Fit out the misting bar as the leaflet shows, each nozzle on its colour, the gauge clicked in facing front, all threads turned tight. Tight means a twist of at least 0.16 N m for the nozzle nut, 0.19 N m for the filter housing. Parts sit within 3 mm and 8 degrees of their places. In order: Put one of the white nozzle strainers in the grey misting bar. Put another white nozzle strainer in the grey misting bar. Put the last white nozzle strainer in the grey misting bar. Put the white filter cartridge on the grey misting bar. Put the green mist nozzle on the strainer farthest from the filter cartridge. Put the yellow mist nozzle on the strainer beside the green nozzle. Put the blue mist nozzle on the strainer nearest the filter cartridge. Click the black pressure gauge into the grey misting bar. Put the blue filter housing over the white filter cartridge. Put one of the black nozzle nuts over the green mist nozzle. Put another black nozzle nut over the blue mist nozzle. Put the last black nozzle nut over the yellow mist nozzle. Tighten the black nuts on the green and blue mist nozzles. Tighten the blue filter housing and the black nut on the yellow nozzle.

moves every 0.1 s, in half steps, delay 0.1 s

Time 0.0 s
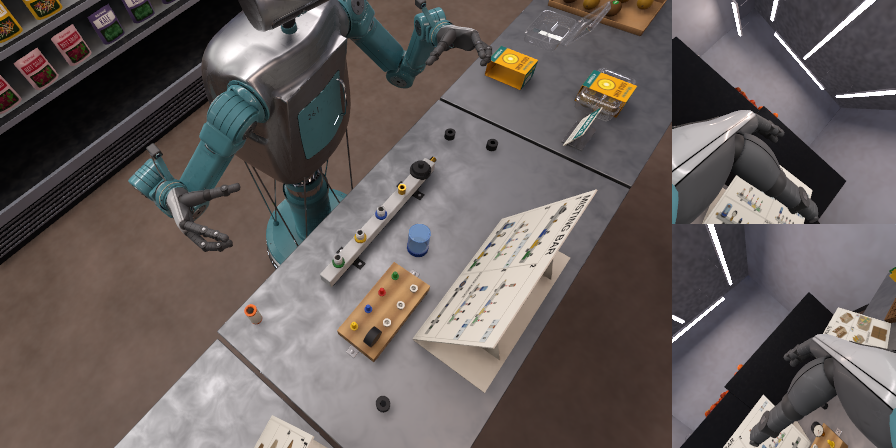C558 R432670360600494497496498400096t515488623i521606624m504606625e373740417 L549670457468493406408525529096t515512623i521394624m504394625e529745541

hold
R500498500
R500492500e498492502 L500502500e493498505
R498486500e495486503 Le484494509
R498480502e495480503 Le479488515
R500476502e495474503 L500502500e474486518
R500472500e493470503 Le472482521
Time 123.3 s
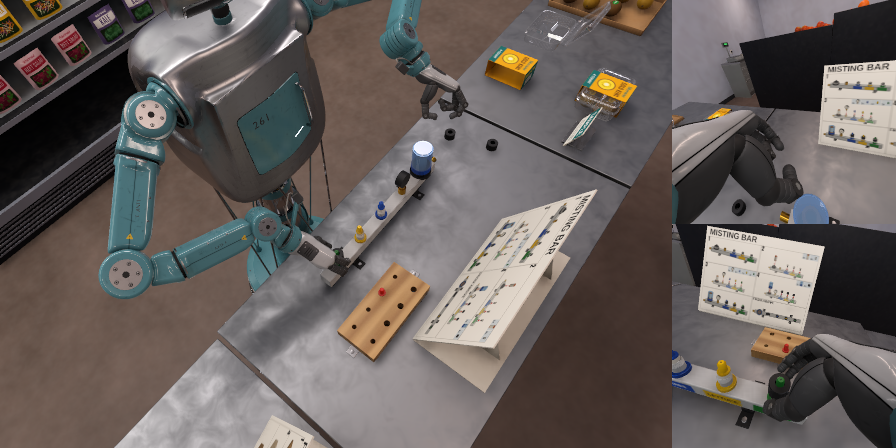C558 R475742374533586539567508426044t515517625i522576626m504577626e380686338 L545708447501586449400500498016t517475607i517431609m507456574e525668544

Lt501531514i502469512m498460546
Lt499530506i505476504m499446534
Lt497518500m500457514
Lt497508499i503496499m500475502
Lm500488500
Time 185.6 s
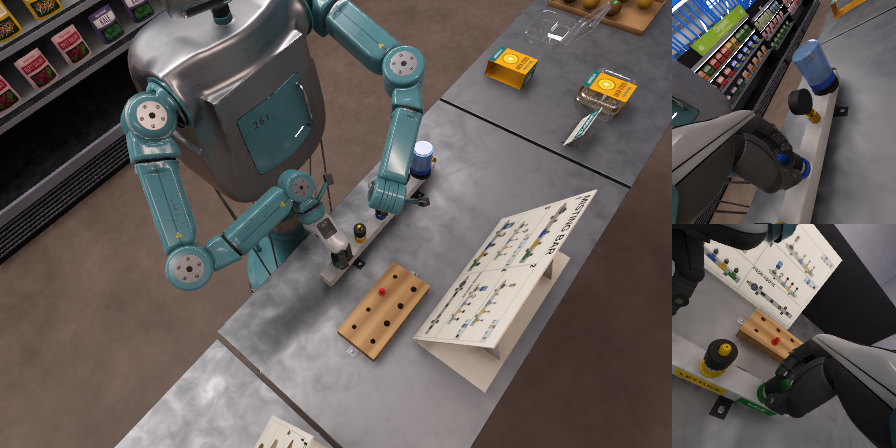C558 R476744374500600500562500421028t515524625i522567625m503567626e403701349 L505743408500600500521500402027t515475624i522432625m504432626e519669446

R498502498502450500500t500498500i500503500m500503500 L496500499500450500500t500502500i500498500m500497500
R498502500500414500500t500496500i500505500m500506500 L498500500500414500500t500504500i500496500m500496500
R498500500500396500500e440434451 L500500500500396500500t500503500e538512549
R498500502502392500500t500499500m501503500 L500502502500394500500i499498500m500498500
R498500502502394500500 L500500502500396502500e548506572
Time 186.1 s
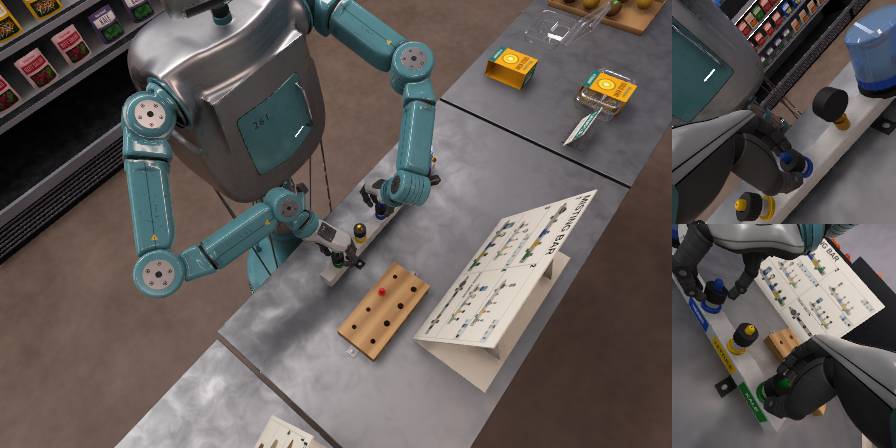C558 R476744374499600499596501473038t515520625i522572625m503573626e393692341 L504743408501600500575499433036t515478624i522428625m504427626e524672453

R498500502502398500500e498426467 L498500502500400502500m500500499
R500500500502408500500 L500500500500410502500
R500498498502418500500 L500500500500418502500
R500498498502422500500 L500500500500422500500e527496568
R500500498502422500500 L498500500500422500500
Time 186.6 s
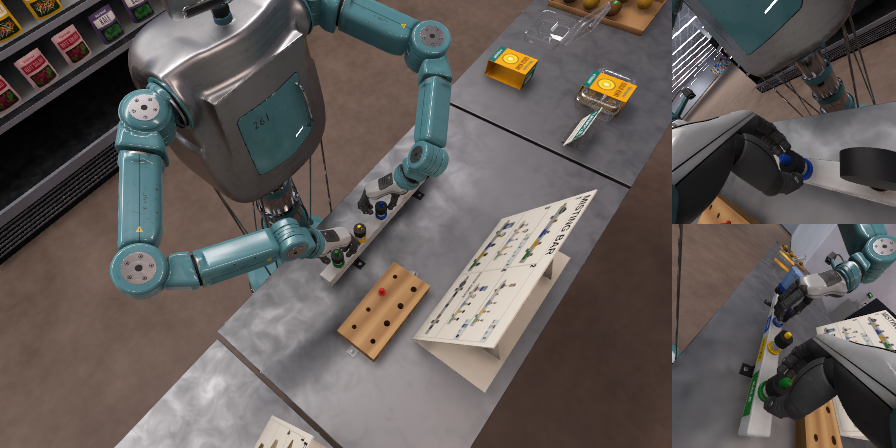C558 R476744374499600499584501555038t515520625i522573625m504573626e393675333 L504743408500600500599500512036t514479624i521428625m504427625e534674472

R500500500502420500500 L498500500500420500500
R500498502502420498500 L500500500500422500500e517478552
R500498502502426498500 L500500500500428502500t501500500
R500500500500432500500 L500500500500432502500
R500500500500432500500 L498500500500434502500e505494529
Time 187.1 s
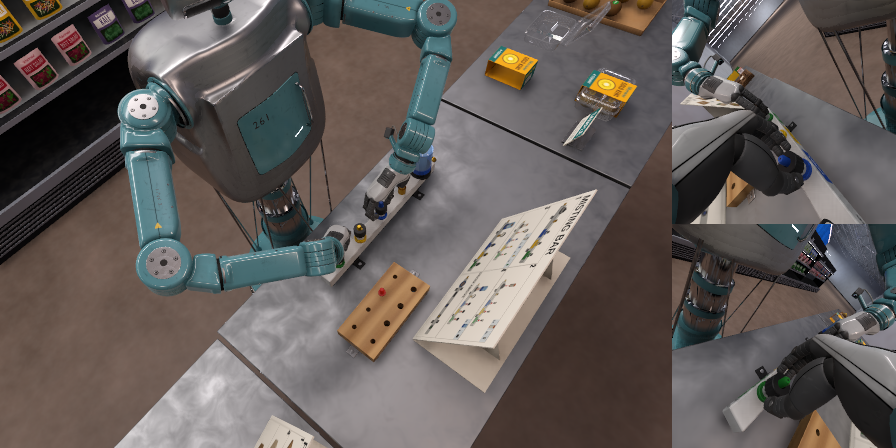C558 R476744374500600500529500596038t515520625i522573625m504573626e405675335 L504743408500600500568500573036t515479624i521428625m504427625e539669487

R500500500500432500500 L496498499500434502500e497532538
R500500500500432500500 L498500500500430500500e488562543
R500500500498426500500 L502500500500424498500
R500500498498414500500e573492533 L502500498500412498500
R500502498500404500500e578484538 L505500497498402500500
